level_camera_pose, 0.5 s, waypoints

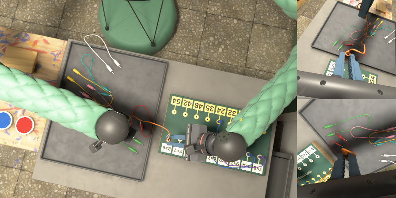R -93 925 25, 1 100 4, -84 -1 55, 10. L 72 920 -21, -72 69 6, 8 0 100, 11. Base. Camera 1137, 0 99 13, 100 0 0
R477731256501600504416499555010 L518730245428569506508500600011 B500500500

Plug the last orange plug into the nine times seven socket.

R511730243502597475400500493000 L549730251425565488485500599000
